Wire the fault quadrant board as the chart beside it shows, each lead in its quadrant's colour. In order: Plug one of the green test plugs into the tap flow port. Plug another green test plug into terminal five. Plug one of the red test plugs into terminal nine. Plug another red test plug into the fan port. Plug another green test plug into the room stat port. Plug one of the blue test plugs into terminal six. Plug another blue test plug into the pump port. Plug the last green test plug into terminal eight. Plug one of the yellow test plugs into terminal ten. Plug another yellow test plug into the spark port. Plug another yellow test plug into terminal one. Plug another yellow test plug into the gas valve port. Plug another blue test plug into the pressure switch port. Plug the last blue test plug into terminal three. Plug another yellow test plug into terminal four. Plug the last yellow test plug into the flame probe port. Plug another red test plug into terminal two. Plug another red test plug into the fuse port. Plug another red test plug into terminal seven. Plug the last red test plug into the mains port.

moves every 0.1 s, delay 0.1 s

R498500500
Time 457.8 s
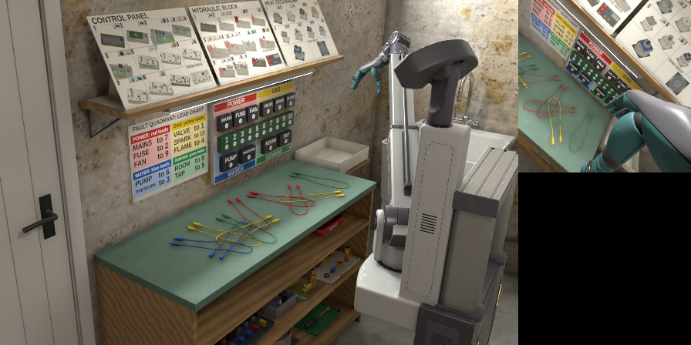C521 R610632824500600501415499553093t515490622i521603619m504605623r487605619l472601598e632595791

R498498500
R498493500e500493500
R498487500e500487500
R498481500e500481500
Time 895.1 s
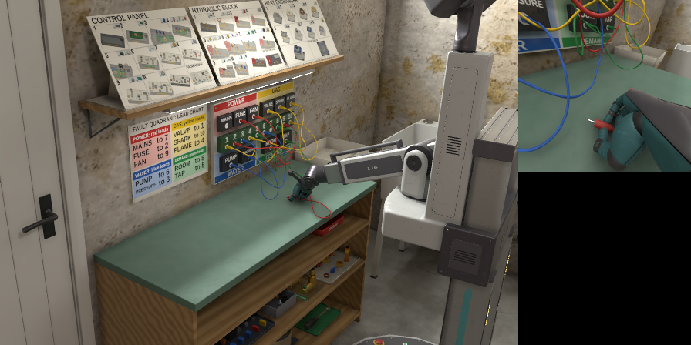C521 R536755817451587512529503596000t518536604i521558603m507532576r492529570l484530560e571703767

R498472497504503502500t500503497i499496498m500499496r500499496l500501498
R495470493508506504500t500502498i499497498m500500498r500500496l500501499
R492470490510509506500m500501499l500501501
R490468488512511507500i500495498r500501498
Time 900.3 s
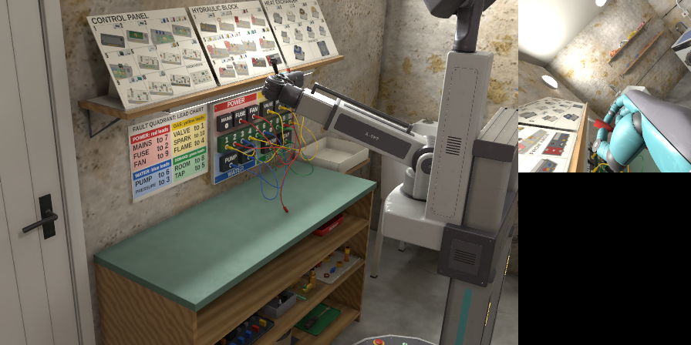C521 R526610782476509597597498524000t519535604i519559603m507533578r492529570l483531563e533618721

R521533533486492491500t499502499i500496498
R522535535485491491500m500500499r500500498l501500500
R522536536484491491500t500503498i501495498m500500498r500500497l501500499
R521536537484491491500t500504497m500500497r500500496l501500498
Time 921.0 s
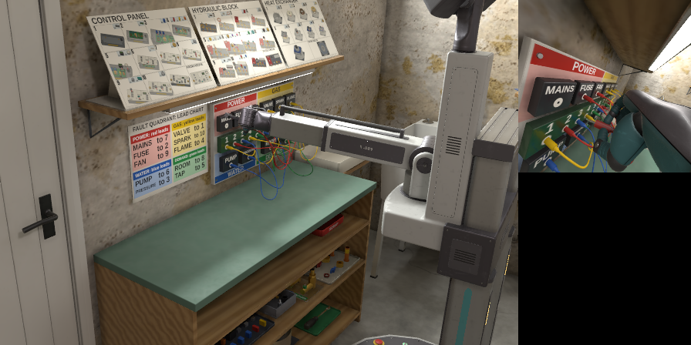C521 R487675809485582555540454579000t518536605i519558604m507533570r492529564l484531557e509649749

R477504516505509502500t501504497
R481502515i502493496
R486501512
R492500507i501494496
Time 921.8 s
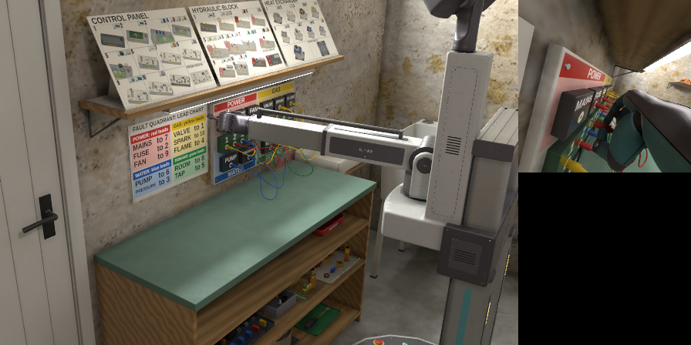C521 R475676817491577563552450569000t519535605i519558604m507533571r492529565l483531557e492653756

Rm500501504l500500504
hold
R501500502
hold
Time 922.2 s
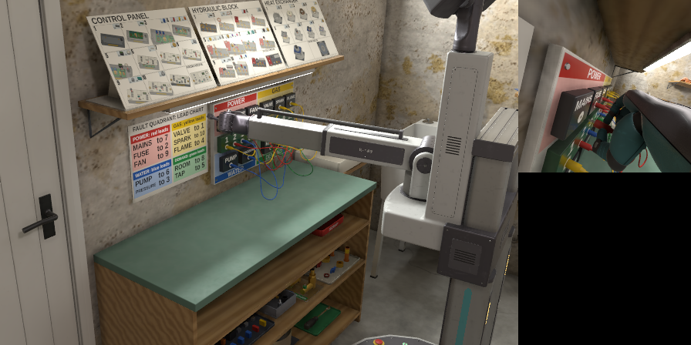C521 R475676817491577563552450569000t519535605i519558604m507533577r492530569l482531561e492653756

hold
Ri500496498r500499500l501500502
hold
R498500501
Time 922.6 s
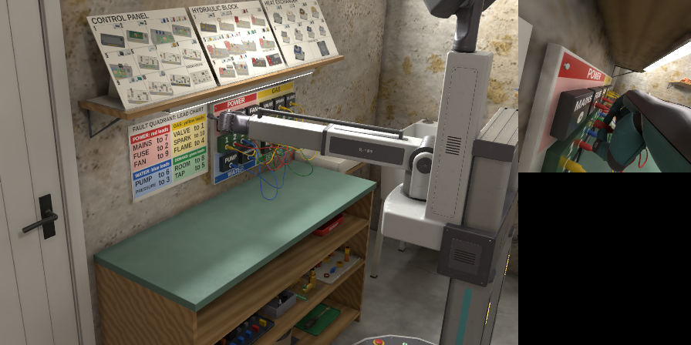C521 R475676817491577563552450569000t519535605i519558604m507534577r492530569l482531562e492653756

R494499502
R491499503
R492500503
R495500504
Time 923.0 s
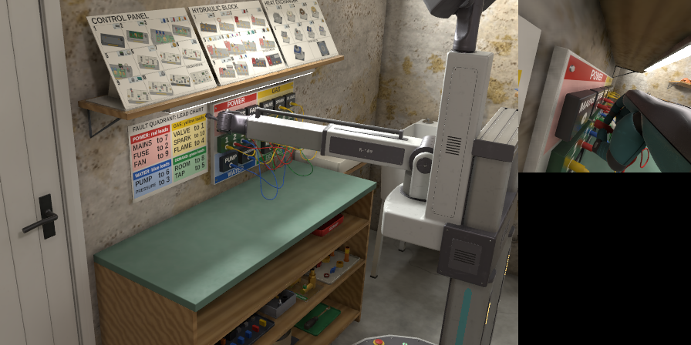C521 R473676818491577563552450569000t519535605i519558604m507534577r492529570l483530562e490653757

R497500504
R498500503
hold
hold
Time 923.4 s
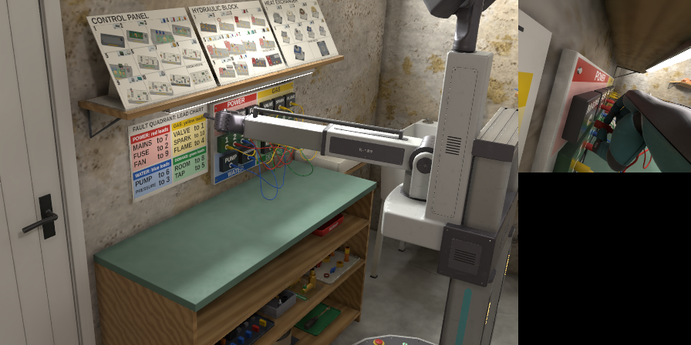C521 R471676819491577563552450569000t519535605i519558604m507534577r492529570l483530562e488653758

R498499503
R497499505t500505497i501494497r500500499
R495499506t501508495i502491495m500500499r500500497l501501500
R494500506t502512493i503488492m500499497r500500496l501501498
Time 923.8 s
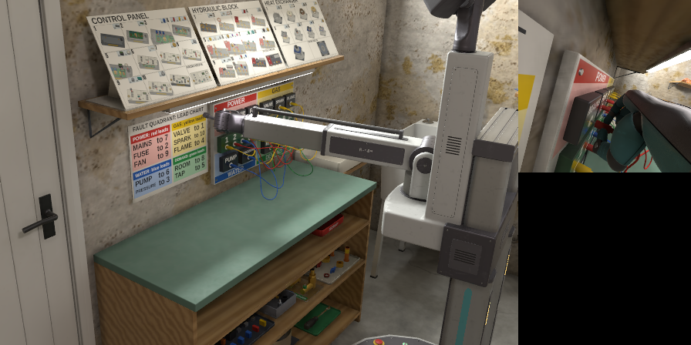C521 R471676819491577563552450569000t518535605i519558604m507534577r492529570l483530562e487653758

R493501507t502514492i503487491m500499496l501500497
R493502507t502515491i503486490m500499496r500499496l501500497
R492502506t504517490i504485490m500500496r500500496
R492502505t505518488i503484489r500500496l500500498
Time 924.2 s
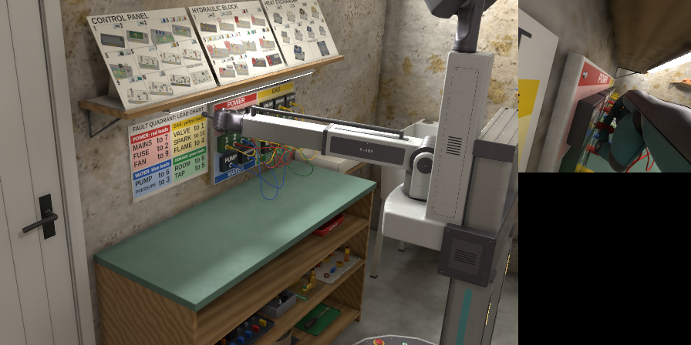C521 R470675821491577563552450569000t516536604i519556602m507533573r492529567l483531559e486653760

R492503505t504518488m500500498
hold
Ri503484489
hold
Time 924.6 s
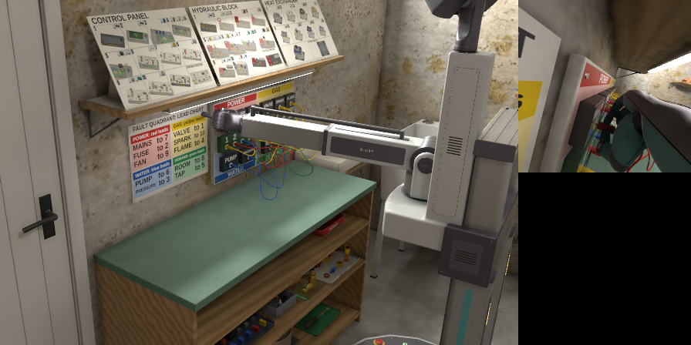C521 R469675821490577563552450569000t514537604i520557602m507533571r492529564l483531557e485653760

hold
R494504505
R494505505
hold
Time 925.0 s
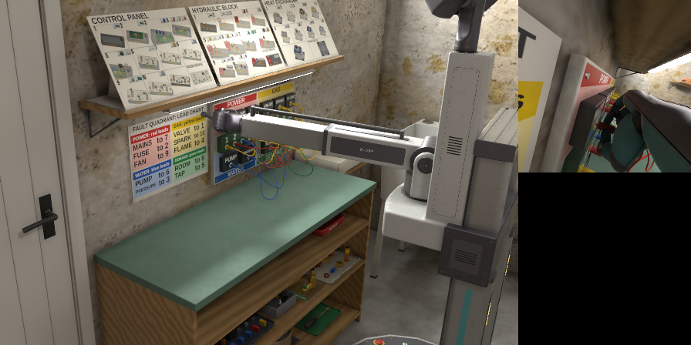C521 R469675821490577563553450569000t514537604i520557602m507533570r492529564l483531557e485653760

R494503503
R497502503
R498503505
R497502504
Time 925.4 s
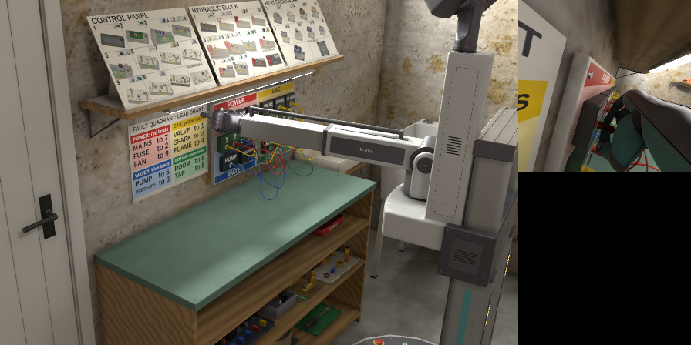C521 R468676822490577563552450569000t515537604i520557602m507533570r492529564l483531557e484653760

hold
R496502503
hold
hold
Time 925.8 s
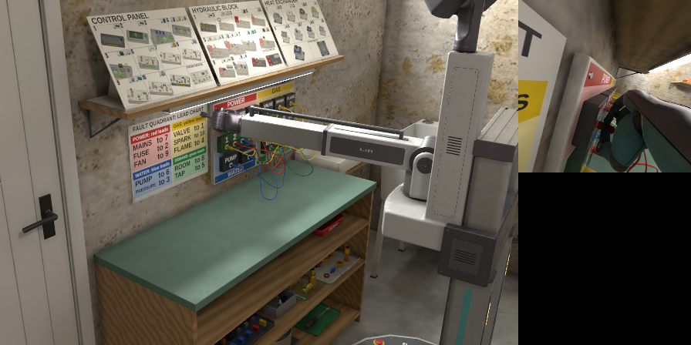C521 R468676822490577563552450569000t515537604i520557602m507533570r492529564l483531557e485653760

R499502502t503513492i502487492
R501502500t501505497i501495497
R501502500t500499500i500501500r500499500
Rr500499500
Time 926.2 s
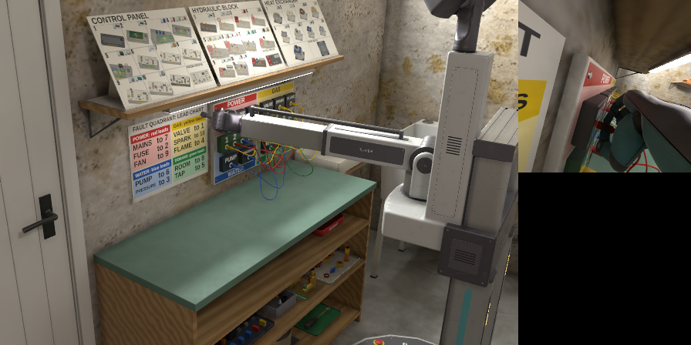C521 R468676821490577563552450569000t515537604i520557603m507533570r492529564l483531557e485653760

Rt499499499r500501500
Rt500499499i499500500r500501500
Rt499496501i499502501
Rt500493500i499507501m500501505r500500503l500500503
Rt501494500i498508502m500501506l500500505
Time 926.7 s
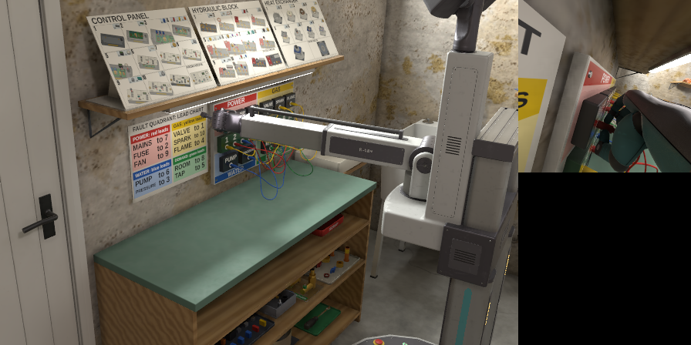C521 R468676821491577563552450569000t515534604i519560603m507533570r492529565l483531557e485653760

Rt502497500r499501509l500501509
R501499499t502500500i499501501m499502511l500501506
R503497496r499501506
R508496491r500501503l500501502
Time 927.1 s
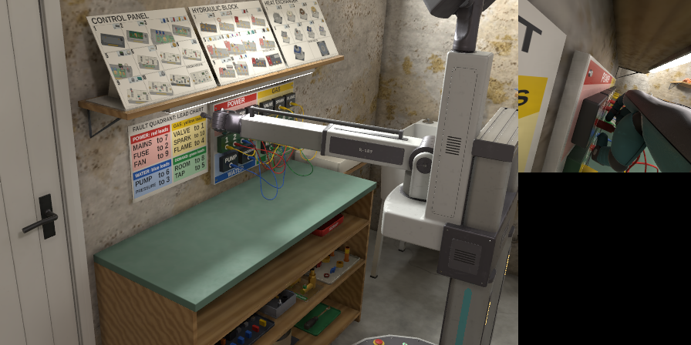C521 R469676821491577563552450569007t516529604i518567605m507534578r492530573l482531564e485653760

R516495485i500499500m500501503r500501503l500501502
R523496479m500501502r500501503l500501505
R530497475
R534498472
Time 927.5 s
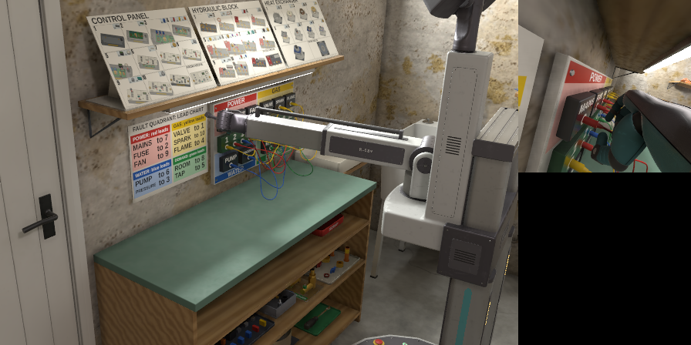C521 R475674815490577563552450570006t517529604i518566605m506535585r492531577l482532567e492652754

R537498470m500501501
R539499471499501500500l500500501
R541500475499502499500
R542503485497504499500
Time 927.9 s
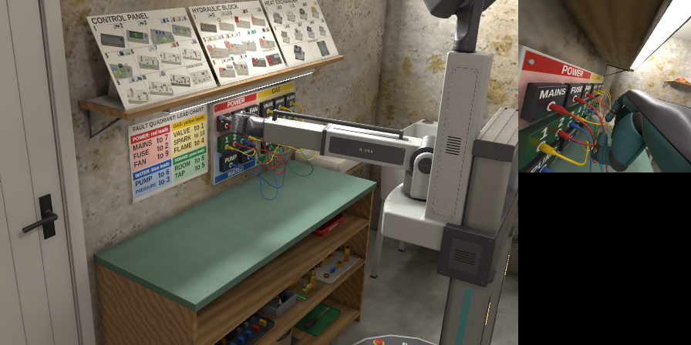C521 R490674802490577563552450570007t517530604i518566605m506536587r491531578l482532570e507651742

R542507503494507498500
R543510519492509497500
R543512529490511496500
R544514532489512496500
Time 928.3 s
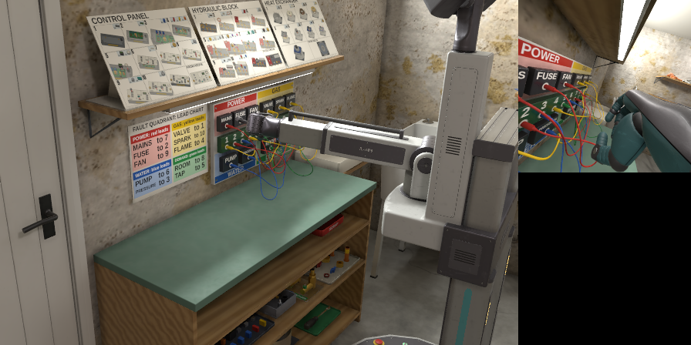C521 R508676801497582558557454568007t517530604i518566605m506536587r491531579l482532570e520651743

R543514533489512496500
R543515533489512496500
R543515533489512495500
R543514533489512495500
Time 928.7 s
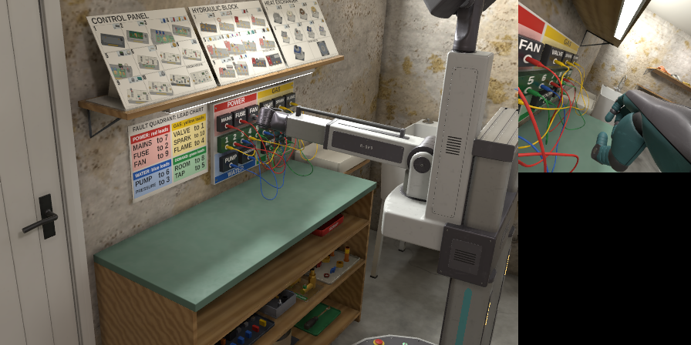C521 R528683814510590543566461565007t517530604i518566605m506536587r491531579l482532570e529651760

R544514533489513496500
R543514532490512496500
R542514532490512496500
R538513529491511496500
